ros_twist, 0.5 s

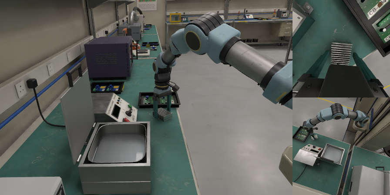R 514 -702 885, -1 0 -100, -75 -66 1, 79. Camera 566 254 1395, 3 -91 -40, -100 -1 -3

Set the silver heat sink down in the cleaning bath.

twist: {linear: {x: 0.000, y: 0.000, z: 0.000}, angular: {x: 0.00, y: 0.00, z: -0.02}}
gripper: {position: 0.029}
